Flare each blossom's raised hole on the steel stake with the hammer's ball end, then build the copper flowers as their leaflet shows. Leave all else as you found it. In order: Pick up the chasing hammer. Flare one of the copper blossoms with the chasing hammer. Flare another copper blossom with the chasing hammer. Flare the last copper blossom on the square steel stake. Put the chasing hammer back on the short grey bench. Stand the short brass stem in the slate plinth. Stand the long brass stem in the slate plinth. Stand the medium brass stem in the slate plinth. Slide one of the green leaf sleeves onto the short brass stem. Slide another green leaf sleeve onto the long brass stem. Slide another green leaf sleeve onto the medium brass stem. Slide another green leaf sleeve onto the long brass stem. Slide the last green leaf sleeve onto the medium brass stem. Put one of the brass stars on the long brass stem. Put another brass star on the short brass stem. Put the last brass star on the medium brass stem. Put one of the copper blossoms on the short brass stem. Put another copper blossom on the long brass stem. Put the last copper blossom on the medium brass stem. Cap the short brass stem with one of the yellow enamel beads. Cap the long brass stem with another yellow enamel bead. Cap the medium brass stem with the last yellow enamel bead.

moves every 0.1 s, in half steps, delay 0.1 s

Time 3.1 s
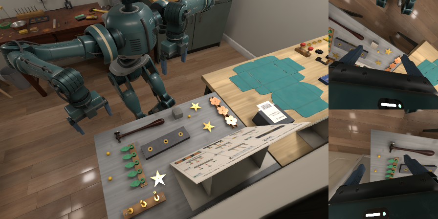C553 R432630334500600500572500569110e369580376 L510611394500600501573499569110e546568459

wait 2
L504502494496500500500
L509504486492500498500
L515506481488502497500
L521506473482504497500
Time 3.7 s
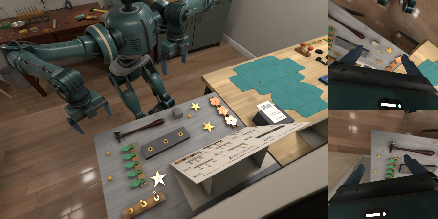C553 R432630334500600500572500569110e369580376 L511612393501600497573502569110e547568460

L528506463476504495500
L534506456472504493500
L538504450468506491500
L545498444465510488500
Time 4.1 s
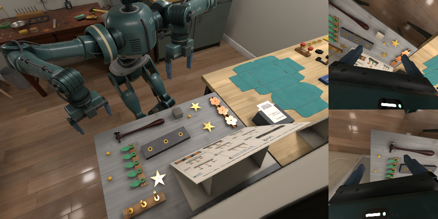C553 R432630334500600500572500569110e369580376 L518613384505597478575511565110e551570462

L547494442461512486500
L549488440455516484500
L549478438453520480500
L547468440451522476500
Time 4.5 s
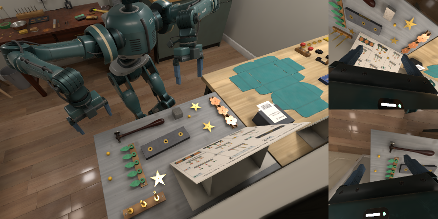C553 R432630334500600500572500569110e369580376 L527612372510587452582520553110e555573465

L543460446447526474500
L536450454445532469500
L528438463446536463500e530516537
L515430477446538459500e530516541
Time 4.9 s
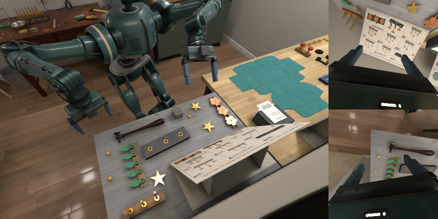C553 R432630334500600500572500569110e369580376 L536604360511560421595518527110e562577471

L504422492446540455500e532522546
L494418508444542451500e530526543
L483416525444542447500e528526545
L474420543447542441500e526526547
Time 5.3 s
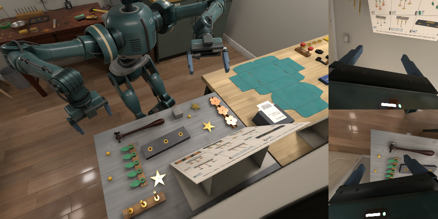C553 R432630334500600500572500569110e369580376 L537585359494515401598484491110e570582483

L469430559449542438500e526528553
L465446572451540432500e522528551
L462464582453538428500e519526555
L462486588457536426500e516526553
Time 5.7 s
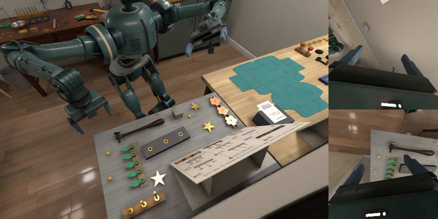C553 R432630334500600500572500569110e369580376 L530571373463488408572434479110e575588495

L466512591464534422500e513526555
L474534591468532420500e510522553
L484556589474528419500e507522554
L496576584480526419500e505524554
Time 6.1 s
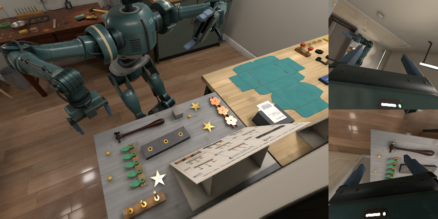C553 R432630334500600500572500569110e369580376 L523575393435496424516402491110e577593508

L512588579488524419500e502518550
L529596573494520420500e500518550
L543598570500518422500e498514548
L557596569505514426500e496514548
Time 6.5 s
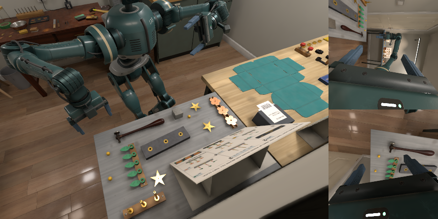C553 R432630334500600500572500569110e369580376 L527595410432532434456410502110e577597519

L569590565509512430500e494510542
L575582566513510435500e492508538
L579572564517506441500e492506540
L581560562519502445500e492506536
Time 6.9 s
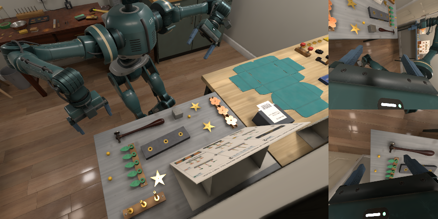C553 R432630334500600501572500569110e370580376 L542614425453567443417444503110e576599529

L579550562518500451500e493510530
L573542559518500457500
L567532555518498463500
L560522549517496469500
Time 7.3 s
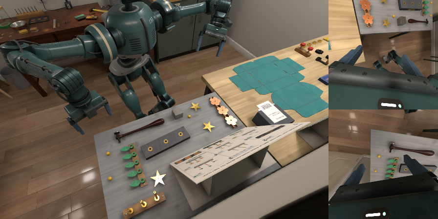C553 R432630334500600500572500569110e369579375 L559625439480587454403477498110e574600536

L550516542517496473500
L540512536513496479500e496504510
L531508529511498484500e498510506
L521504521506498490500e498508506
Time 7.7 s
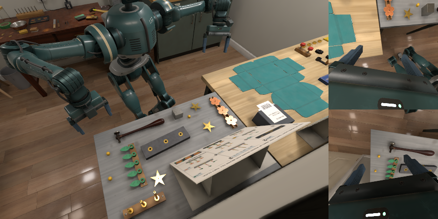C553 R432630334500600500572500569110e369580376 L569628447497593463400495494110e573601539

L512500511504498494500e500502504
Le500498500
hold
hold
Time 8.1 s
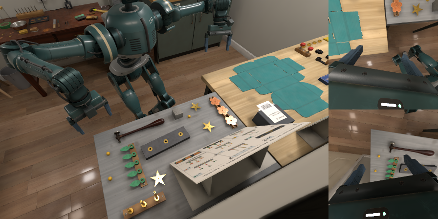C553 R432630334500600500572500569110e369580376 L572629450502594466400500493110e572601540

hold
hold
R502500498
R504500494496500498500
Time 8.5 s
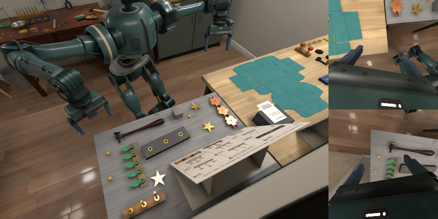C553 R432630334500600500572500569110e370579375 L572628450502594466400500493110e572601540

R506498490492498496500
R511498486488498493500e496496506
R517496481484498491500e498492506
R519492477480496491500e496496506
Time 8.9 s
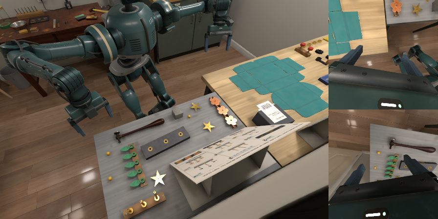C553 R434630332504600494572502570110e369579376 L572629450502594466400500493110e572601540

R523490473476494489500e494494508
R527486469473494487500e494492510
R532480467469492485500e491494512
R536474468467488482500e489494514
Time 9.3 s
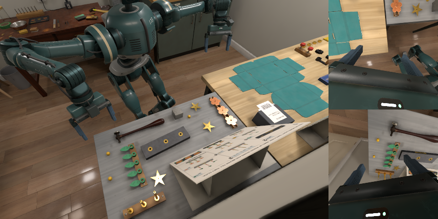C553 R440626324515595472569510572110e368578378 L572629450502594466400500493110e572601540

R540466468465486480500e487494515
R543458470461484478500e487496515
R547452476459480476500e485496517
R549446482457476476500e483498517
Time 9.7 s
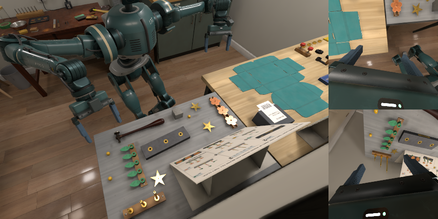C553 R449619318531582452563520575110e366576381 L572628450502594466400500493110e572602540

R553440490455474476500e483500517
R556436501453470476500e483504517 L500502500
R555432513451464476500e481510517
R557430527447458476500e479516515
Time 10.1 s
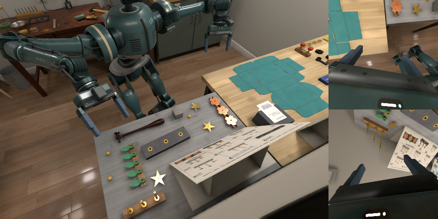C553 R462604318560550438548539578110e361577385 L572629450502594466400500493110e572601540

R558432543445452477500e481522511
R559434563441448481500e484530505
R560438583435444483500e484538499
R555446601433442483500e490540494
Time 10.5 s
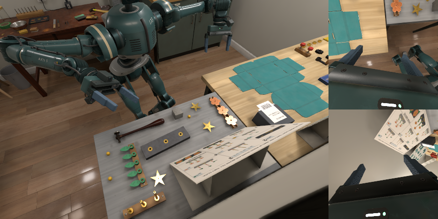C553 R473590329584518449530564571110e358581387 L572629450502594466400500493110e572601540

R547458616433440485500
R538470626433440487500
R528484631434442489500e503540482
R516498631436444493500e507534482
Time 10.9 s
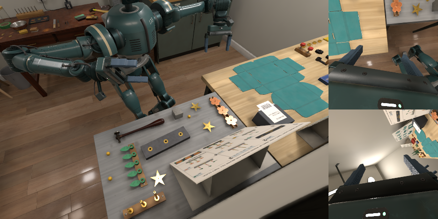C553 R483582355599491490512591539110e357589385 L572629450502594466400500493110e572601540

R504512628438446497500e507530484
R494528620442448501500e509526484
R487544608442450507500e511524482
R480558593441454511500e513522483
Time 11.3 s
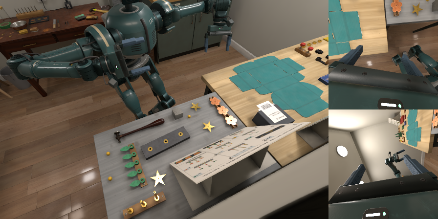C553 R483588386592499539505600491110e359597380 L572629450502594466400500493110e572602540

R476570577443458515500e513518483
R473578559443462517500e513514483
R470582541445466519500e513514485
R469582521445472521500e515512485
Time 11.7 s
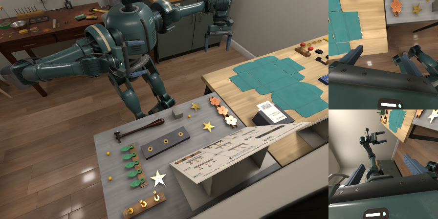C553 R478602398578527557502590456110e361600378 L572629450502594466400500493110e572601540

R470580505447476524500e515514485
R470576491447482524500
R471570477449486524500
R474560467453490524500
